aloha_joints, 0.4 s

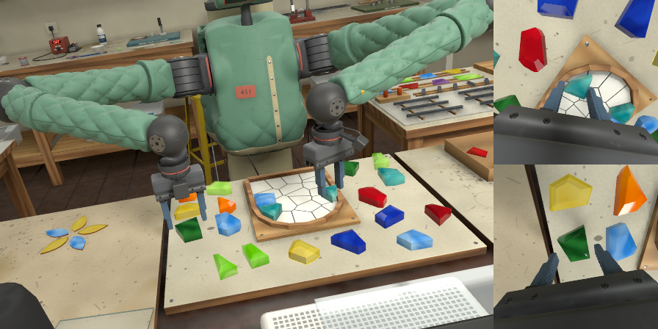R joints 108 56 -109 117 -83 82 -129, 685 -266 846, 0 0 -100, -15 99 0, 68. L joints 112 37 -111 115 102 -76 97, 678 79 858, 0 0 -100, 40 -92 0, 42. Torso joints 480. Camera 1546 -165 1371, -90 6 -43, 13 98 -13
[1.950, 0.637, -1.939, 2.007, 1.788, -1.325, 1.700, 0.38, 1.887, 0.976, -1.894, 2.045, -1.451, 1.436, -2.256, 0.62, 0.480]

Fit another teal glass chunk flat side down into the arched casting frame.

[1.924, 0.637, -1.949, 2.010, 1.758, -1.307, 1.707, 0.29, 1.861, 0.976, -1.901, 2.047, -1.477, 1.417, -2.253, 0.62, 0.480]
